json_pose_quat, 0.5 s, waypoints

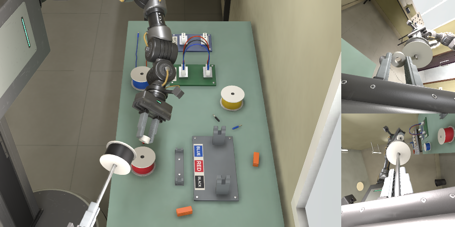R 440 -243 278, 0 100 6, 0 6 -100, 10. L 484 24 274, 9 -96 -26, -69 -25 68, 27. Base. Camera 822 -816 1358, -20 64 -74, 95 30 0
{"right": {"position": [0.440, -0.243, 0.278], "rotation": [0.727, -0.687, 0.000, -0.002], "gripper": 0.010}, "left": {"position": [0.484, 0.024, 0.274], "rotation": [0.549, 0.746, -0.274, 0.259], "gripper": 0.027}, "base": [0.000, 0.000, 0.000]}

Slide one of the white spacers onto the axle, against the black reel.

{"right": {"position": [0.439, -0.243, 0.279], "rotation": [0.731, -0.683, 0.002, 0.000], "gripper": 0.000}, "left": {"position": [0.441, 0.011, 0.289], "rotation": [0.662, 0.674, -0.153, 0.289], "gripper": 0.000}}
